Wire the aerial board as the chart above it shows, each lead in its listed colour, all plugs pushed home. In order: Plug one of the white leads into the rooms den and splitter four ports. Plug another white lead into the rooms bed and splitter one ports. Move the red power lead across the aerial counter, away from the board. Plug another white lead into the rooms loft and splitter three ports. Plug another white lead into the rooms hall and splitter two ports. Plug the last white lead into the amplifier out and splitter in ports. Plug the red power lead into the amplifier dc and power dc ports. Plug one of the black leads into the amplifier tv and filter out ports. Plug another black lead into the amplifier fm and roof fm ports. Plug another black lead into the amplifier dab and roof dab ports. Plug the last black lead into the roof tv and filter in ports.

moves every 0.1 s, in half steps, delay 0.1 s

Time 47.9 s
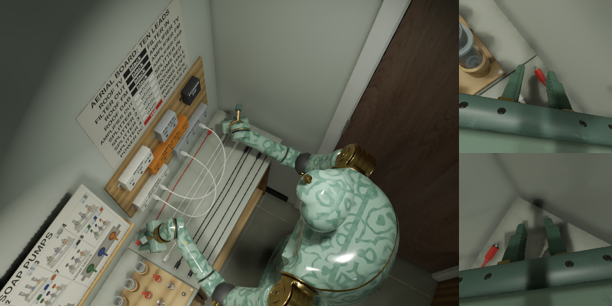C565 R489887467483571569598506518029e562863402 L403883329431571488477494597034e486858282

R444502470500520496500 L486516508497484499500
R443498468501520495500 L488514507495484499500
R444496470501518495500 L489512509495484499500
R450496473501516495500 L491510508495486499500
R462498478500512496500 L493508504496488498500
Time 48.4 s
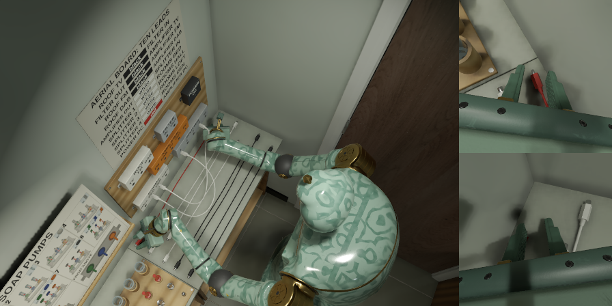C565 R474888460500571571600501499029e540850397 L399888331434571474462499592034e483852293

R479498487499506498500 L497504502
R494498497500502500500
hold
hold
hold
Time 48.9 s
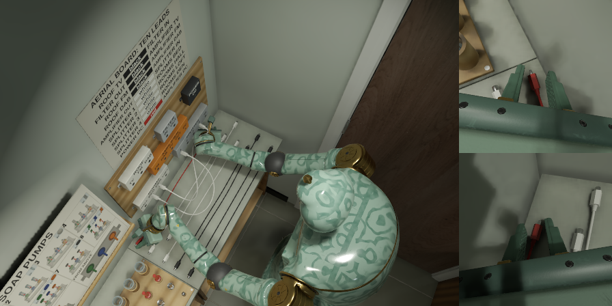C565 R470888458504571571600500494029e536846396 L399889332436571470458500591034e483851295

hold
hold
hold
hold
hold
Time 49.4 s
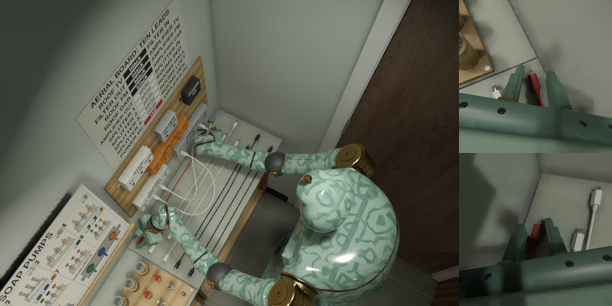C565 R470888458504571570600500494029e536846396 L399889332436571470458500591034e483851295

hold
hold
R499500498500496500500 L502500503
R496500498500490500500 L503502505
R497504499500488500500 L504504507
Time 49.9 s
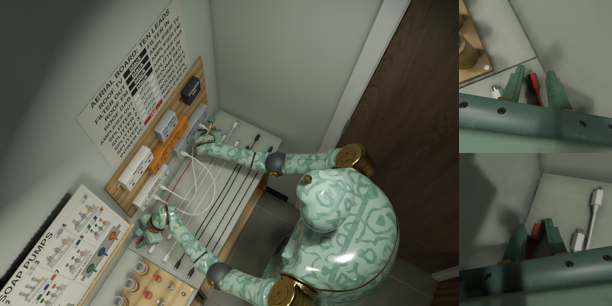C565 R469888458502571570600500498029e537847396 L399889332436571470458500591034e483851295

R497508499500490500500 L503508505
R497512499500494500500 L504512502
R499514498 L503516501
R500516500 L500518500
R500516500 L500516500
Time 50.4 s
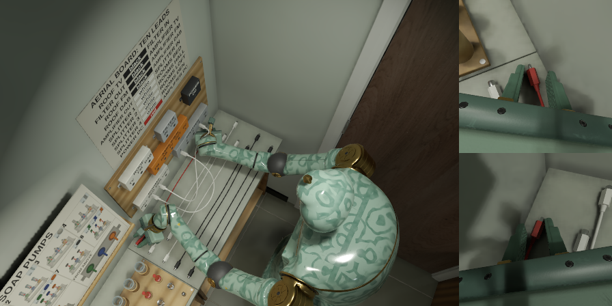C565 R469892458498571570600500503029e538849397 L399893333436571470458501591034e483851296

R502510499
L502502499
L502502499500500500500
R502502499500500500471 L502502499500500500466
R502504499
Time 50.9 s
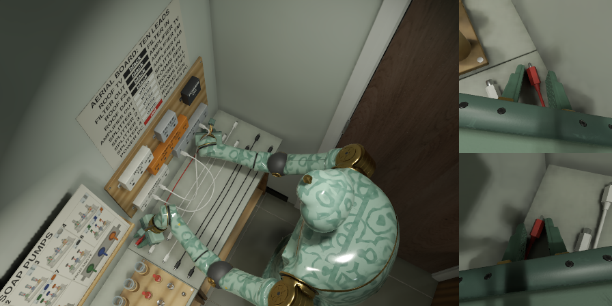C565 R469893458498570571600501503029e539849397 L399894333436570470458500591034e483851296

L502504499
R501504502499500498500
hold
hold
R502504503
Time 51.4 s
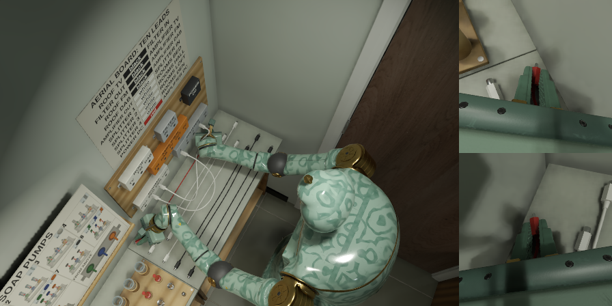C565 R469893457498571571600500503012e538849396 L400894333435570470458500591013e483851297

hold
R502502503 L499506498
R507490501499498498500 L504494495
R515474498500496500500e522522502 L512478493499502498500
R525470500500490500500e537534504 L524470498500512500500
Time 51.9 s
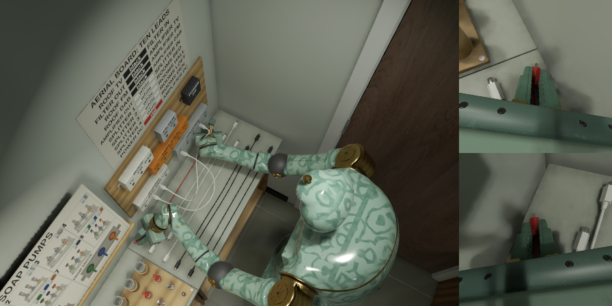C565 R470890457496571570600500505012e541851396 L401892333436571471459500591013e484852295

R534480504502484499500 L535478505500520500500
R538490506502478499500 L540488509498526501500e519530457
R539494508500474500500 L543494515498530501500e518528455
R540494505500474500500 L547496514498530501500e519526457
R543496503500474500500 L550494515500530500500
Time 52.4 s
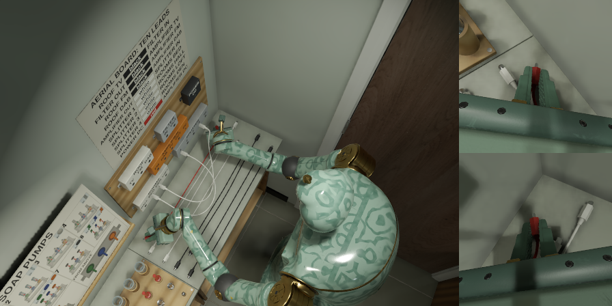C565 R479887458482571568597500525012e557863398 L412889337430571487482500598012e490861284

R554496497500474500500 L560494508500530500500
R567496487500476500500 L573496495500528500500
R576496473 L583498476
R582498462502500499500e572526473 L583498460498500501500e554530458
R565498468502514499500 L561498458498486501500
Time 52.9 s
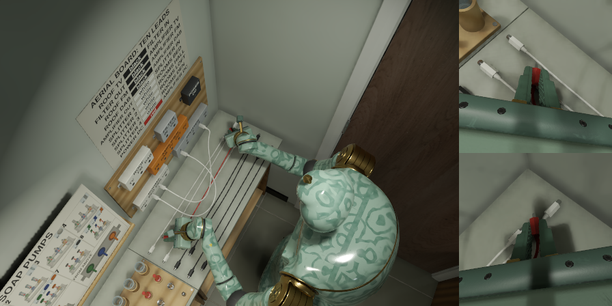C565 R498886452471571565592501540012e579871396 L432888333429571500500500600012e502869271

R541498479499524498500 L535498469500474500500
R524500486499528498500 L517500477499468498500
R516500491502530499500 L508500482497468499500
R509498492502530499500 L505498485498468501500
R506496494500530500500 L504498486500468500500
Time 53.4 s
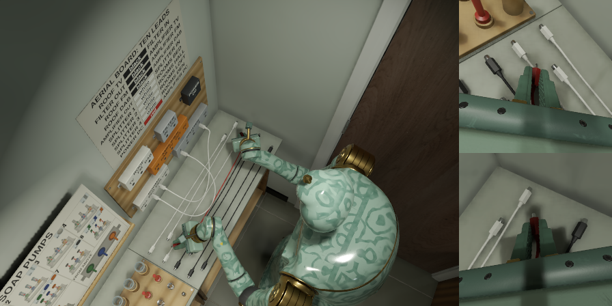C565 R505886448489571570599500515012e574872385 L438887327432571480472500596012e511871280

R504498495500528500500 L502500487500470500500
R504502495502526499500 L500502488500472500500e505494534
R504502495502522499500 L501502490500478500500
R504504495500516500500 L501502495500484500500
R503508498500512500500 L502508496500486500500
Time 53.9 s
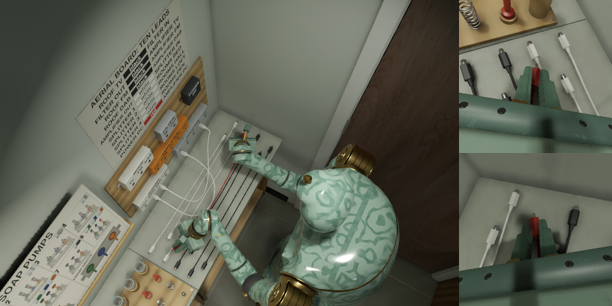C565 R506887447505571570600500492012e566870380 L438888325439571465451500587012e513870289

R503514498500510500500 L502514496500488500500
R501522497 L501522497
R501528497500502500513e509504508 L499528498500498500513
R502520499 L500520500
R500510500 L501508502
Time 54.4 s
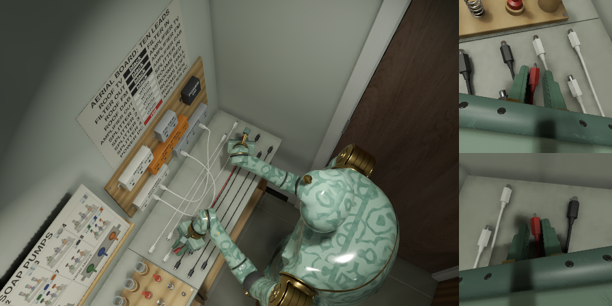C565 R506893447509571570599500487025e566870380 L438894324441571461446501584025e514870290

L502502499
hold
hold
R501484502 L502484499500500500500
R501466506499500498503 L497468495501498502503
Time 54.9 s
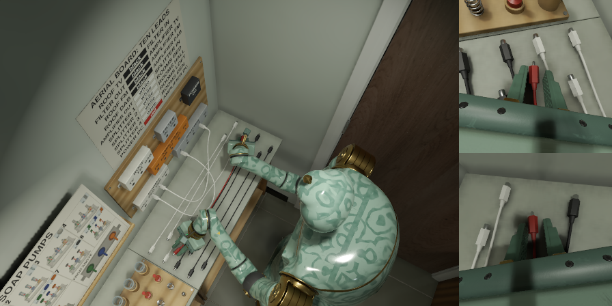C565 R506892447509571570599500487025e565870380 L438893324441571461446501584025e514870290

R504464528499498494500 L478464478505494504500
R505474550499496487500 L458474462507488505500e471494489
R496488569499496482500 L438486459507484505500e456488488
R484496569498496485500 L430496466507484505500e451484495
R481498527499506494500 L456500484504482502500e467484512
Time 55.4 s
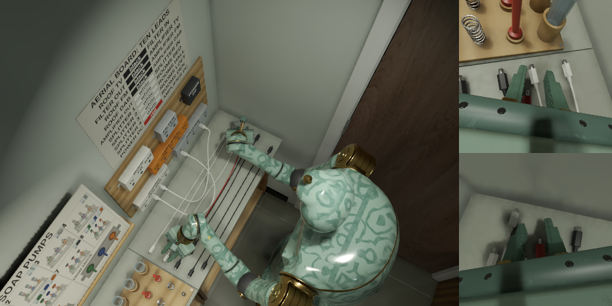C565 R505886461515570569599488490028e559866390 L425887316442570459437493577028e506868289

R480500477502514503500 L490500499499482498500
R481500451503518510500 L507500505496484498500
R486500443503520510500 L514500504496486498500
R486500443503520510500 L514500504495486496500
R486500443503520510500 L515502505497486495500
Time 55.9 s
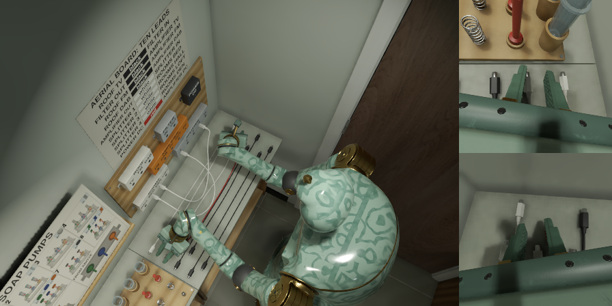C565 R500886451522570568597494475028e553863384 L425888316450570449426496567028e504865295

R488500451502516508500e485492469 L515500505498486497500
R493500463501512506500e493496483 L512498505496490498500
R497500479500508504500e496498493
L503500501499498498500
hold
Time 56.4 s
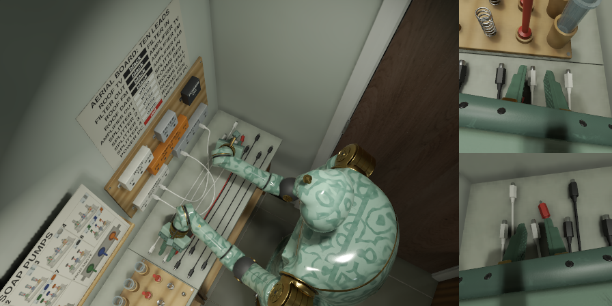C565 R498887441525571566593500464028e549862376 L428888317457571443420501560028e505863302

hold
hold
hold
R497508499500498500497 L502508499
R495518499500496500500 L502516499501500502500
R496520498500496500500 L501518497
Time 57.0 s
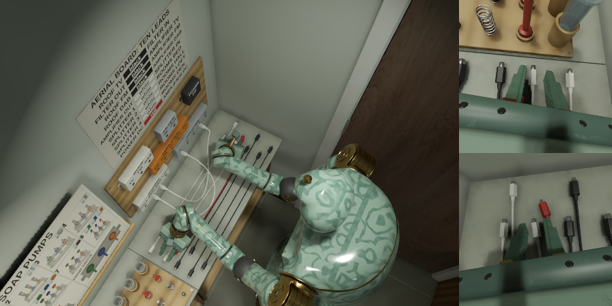C565 R497889441525571566594500465025e550862377 L428890317457570443420500560028e505863301

R497518499 L500518500
R500518500 L500518500
R500516500 L500516500
R502510499 L502510499
hold
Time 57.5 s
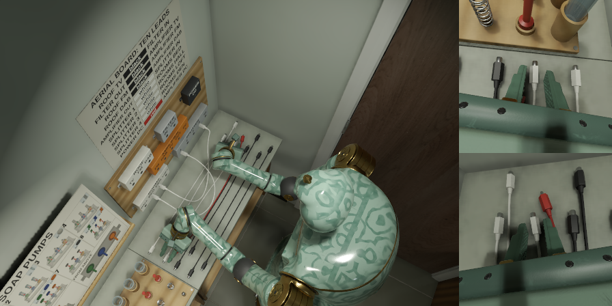C565 R497893441524571567594500466026e550863377 L428894317457570443420500560028e505863300

hold
R500502500499500498475 L502504499500500500472
hold
hold
R502502499
hold
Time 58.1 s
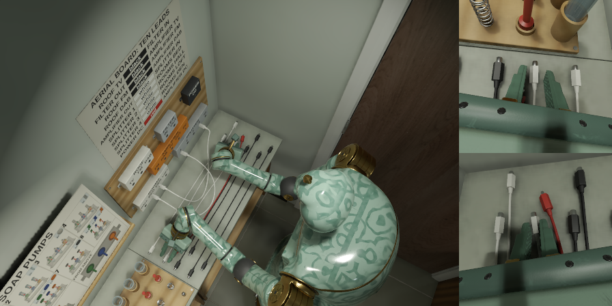C565 R497893441524570567594500466014e550862377 L429894317457570443420500560015e505864300

L497504499502500499500
hold
hold
L500502500500500500518
L502498499
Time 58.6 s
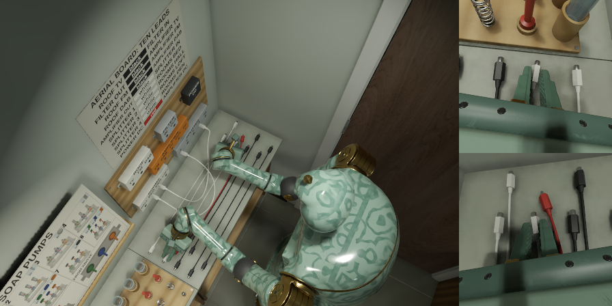C565 R497893441524570567594500466014e550862377 L429894317457570443420501560014e505863301

hold
L502496499
L502486499
L502476499
L503472498
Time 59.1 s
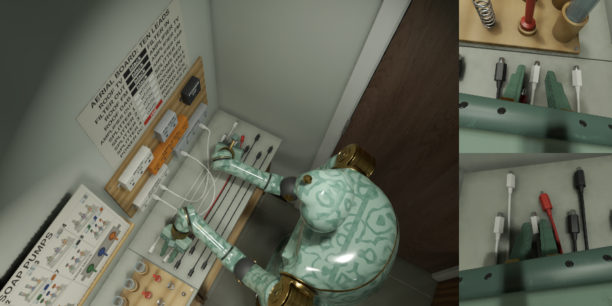C565 R497893441524570567594500466014e550862377 L429892317457570443420500560032e506864301

L503474498
L502484499
hold
L500498500
hold
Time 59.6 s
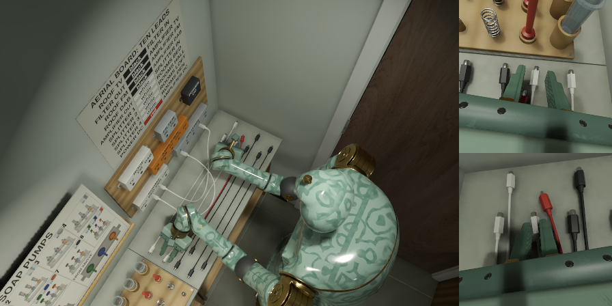C565 R497893441524570567594500466014e550862377 L429888317457570443420500560032e507863302

L500500500
L498508501
L496518500e491502489
L497522499
L500520500
L501518502
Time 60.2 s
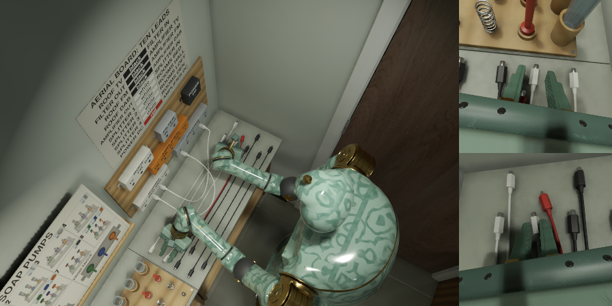C565 R497893441524570567594500466014e550863377 L429892317457570443420501560032e505864301

L500516500503500501500
L500510500
hold
hold
L500504500500500500468
hold
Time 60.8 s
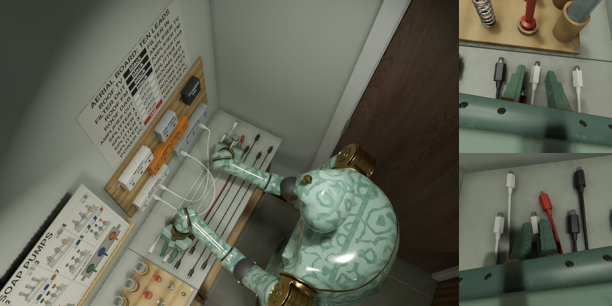C565 R497893441524570567594500466014e550863377 L429894317457570443420500560030e505864300

L498504501502502499500
hold
hold
hold
R502484499 L500486500
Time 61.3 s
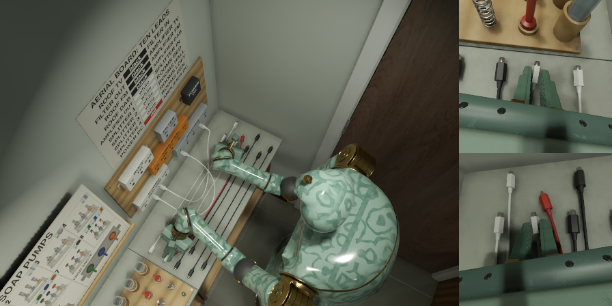C565 R497893441524570567594500466014e550863377 L429894317457570443420501560014e505864300

R504468495500496500500 L503468498501504502500
R516468488500488500500 L517466493500512500500
R530478480500480500500e550528495 L532478487500520500500
R541486475500474500500e573538502 L542488481498528501500
R545492470500470500500e580536498 L546492480498532501500
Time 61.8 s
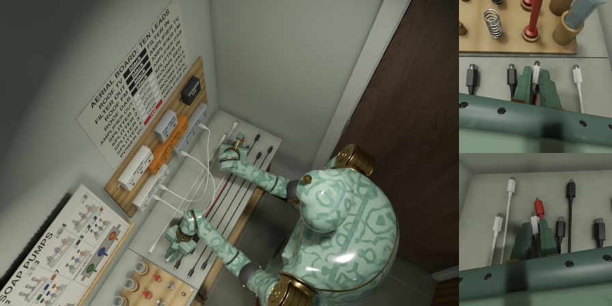C565 R503886437514571569598500480014e560868375 L435888314449571451431500572014e513869293

R543490471500468500500 L546488483498532501500
R537478472500468500500 L544480489499534498500e530518439
R524454477499468498500 L539454503499534498500e518510462
R512430484499468498500 L531430519500534500500e509504492
R498420492500468500500 L522420534500534500500e497498515
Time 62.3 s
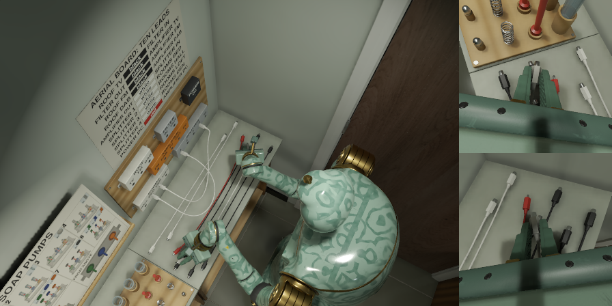C565 R511876430492571570599500512014e575873374 L446877314436571470458500591014e520874281

R487422498500466500500 L513418543498536501500
R480432502500464500500 L506428547498536501500
R477444504500464500500 L502440547498536501500
R475452505502464499500 L499448547500538500500
R472456504500462500500 L498454549500538500500e470488517
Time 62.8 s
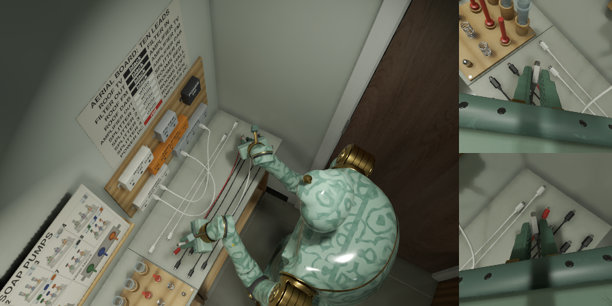C565 R505858430469571563589500545014e570872379 L447859327430571494492500600014e516871289

R467460503500462500500 L499460556500536500500
R462462501501464502500 L500460564500536500500
R457466497499466503500 L503462579501536502500
R451466491498466501500 L506464591501536502500e469474538
R444470486500466500500 L506466600500534500500e465470540
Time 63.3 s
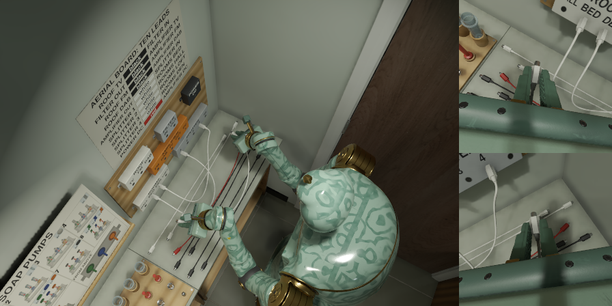C565 R494848429449571548568500573014e560868384 L448848347431571518526501596014e508866298

R441476485500470500500 L507472604500532500500e465466540
R441484485500474500500 L506484603502528499500e464468530
R440494484501478502500 L501500594502524499500
R440514484501486502500 L490522579503514501500
R444530486498492501500 L484538564503506501500
